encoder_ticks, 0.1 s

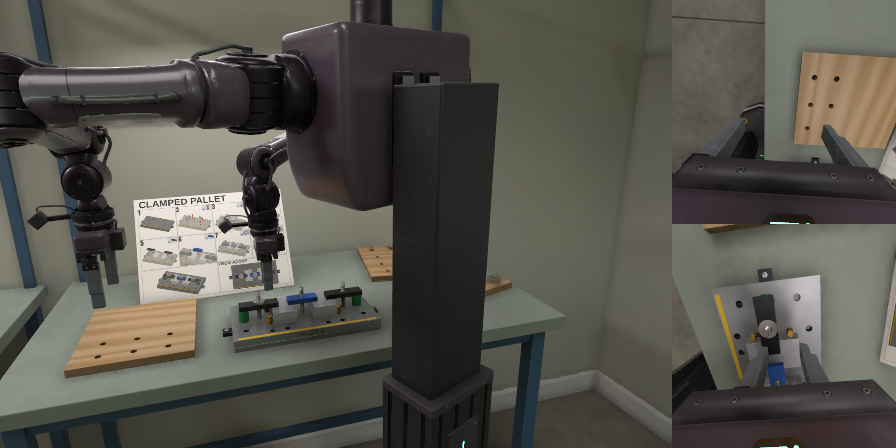R joints 83 0 -110 92 -70 -8 -63, 354 68 112, 0 0 -100, 91 -41 0, 40. L joints 99 90 -111 117 -79 -6 3, 346 411 194, 0 0 -100, 91 -40 0, 102. Torso joints 889. Base. Camera -537 547 525, 76 -59 -27, -62 -79 -2
2992,2042,792,3099,1254,1957,1327,40,3173,3074,784,3380,1148,1982,2077,102,889,0,0,2048

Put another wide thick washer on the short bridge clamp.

3007,2142,781,3162,1266,1950,1303,41,3173,3074,784,3381,1148,1982,2077,102,889,0,0,2048
